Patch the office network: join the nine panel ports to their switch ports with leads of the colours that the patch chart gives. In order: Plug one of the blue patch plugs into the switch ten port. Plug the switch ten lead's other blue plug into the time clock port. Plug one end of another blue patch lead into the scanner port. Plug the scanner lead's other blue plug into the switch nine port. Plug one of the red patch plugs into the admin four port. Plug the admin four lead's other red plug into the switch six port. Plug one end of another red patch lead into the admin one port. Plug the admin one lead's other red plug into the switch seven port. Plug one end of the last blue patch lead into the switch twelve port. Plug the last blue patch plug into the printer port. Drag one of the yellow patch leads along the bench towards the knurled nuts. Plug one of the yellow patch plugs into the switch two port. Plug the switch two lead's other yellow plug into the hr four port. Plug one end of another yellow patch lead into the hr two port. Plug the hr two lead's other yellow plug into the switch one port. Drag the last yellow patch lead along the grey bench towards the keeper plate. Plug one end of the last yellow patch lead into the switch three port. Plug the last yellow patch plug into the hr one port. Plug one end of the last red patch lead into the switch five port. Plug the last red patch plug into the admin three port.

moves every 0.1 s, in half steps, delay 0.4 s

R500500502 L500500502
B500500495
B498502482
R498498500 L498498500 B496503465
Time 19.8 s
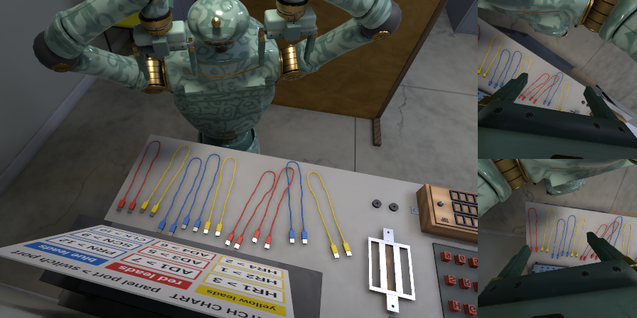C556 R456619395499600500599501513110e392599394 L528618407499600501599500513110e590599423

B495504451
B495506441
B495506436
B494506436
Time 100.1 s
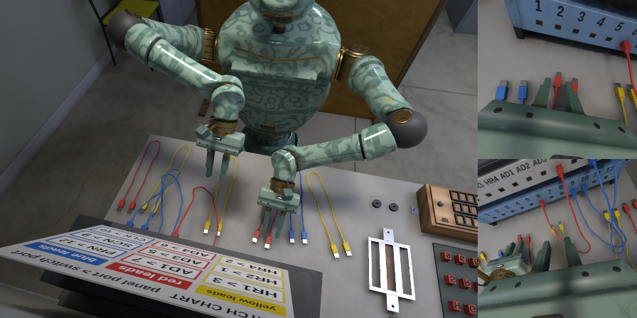C556 R483661342482582446405500532027e432595408 L520699317479565427404500527026e596628356

hold
L500500500
L500500500500500500473
hold
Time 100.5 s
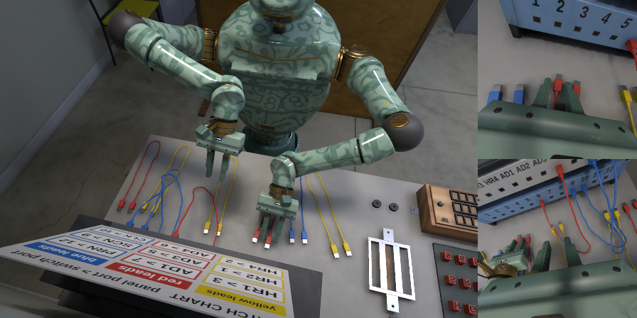C556 R483661342482582446405500532027e432595408 L519702314479565427404500528026e595630356

hold
hold
L501498504
L508478517
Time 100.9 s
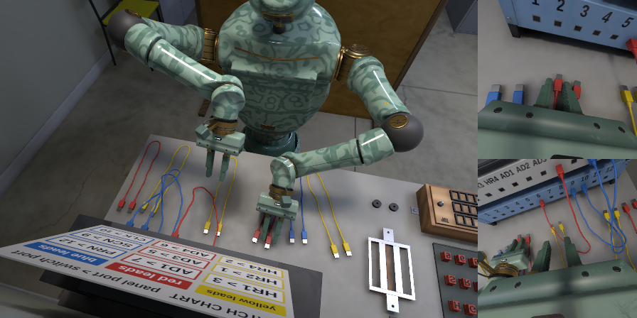C556 R483661342482582446405500532027e432595407 L519702314478564427404500528014e595630356

R504498499 L518454533
R529496493498500500500 L533446548e534454513
R558498483 L551450554
R578500474496500501500 L572460545506500499500
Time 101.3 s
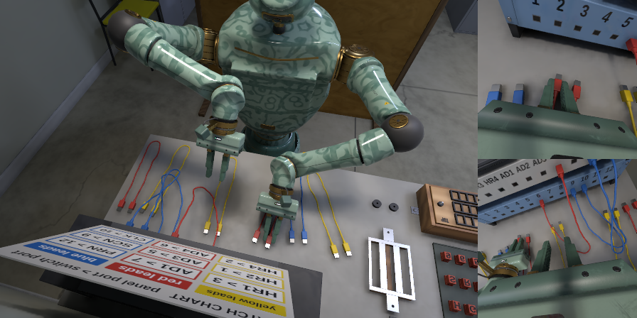C556 R483661342482582446405500532027e432595407 L519701315479565427404500528013e595630356

R592502471494502501500 L583468533514500497500
R594510471493500504500 L589476521517502494500
R588524470491500504500 L593480512519504494500
R570550472486500503500 L594484508521504493500e605502558
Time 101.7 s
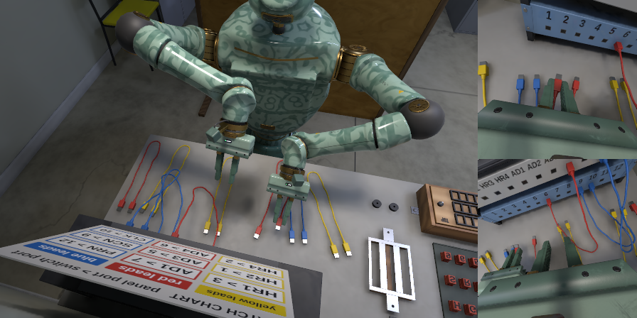C556 R491661339482581445405500532027e438594404 L528690325478565427404500529013e603622358

R549574479484500504500 L592486506519502494500e595520559
R524588486482500504500 L575488504515502495500
R505594493481500506500 L554490502511502495500
R497580497483498506500 L529492502507500496500
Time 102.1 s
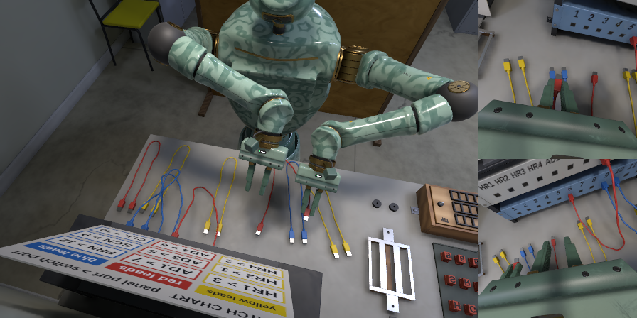C556 R511665332479577440405499533027e458596396 L549685328480575436405500531013e624617368

R498562498486498503500
R498538498492500502500e505534485
R498518500e491532488
R498508500498500500500
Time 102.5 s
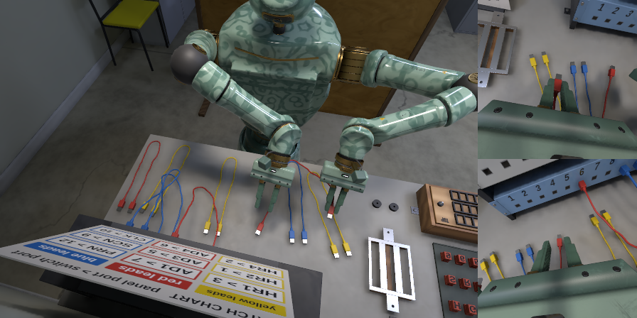C556 R516684329476568431405499532027e470605389 L563683329481581445405500532013e641620379

hold
hold
hold
R509482514500504500500
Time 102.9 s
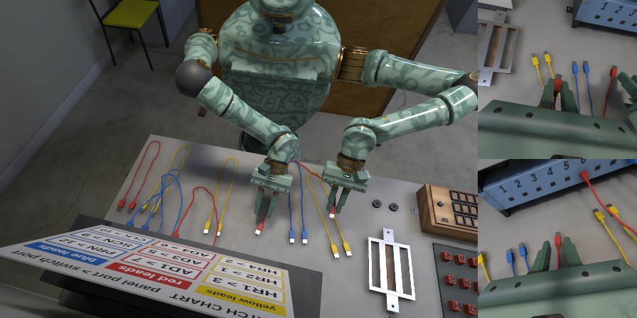C556 R515691329475565428405500532027e472613386 L564683329482582446405500532013e641620379

R518472527500510500500
R518490525500514502500e529500502
R512516516500518500500e523530491
R506522509500514500500e516532490
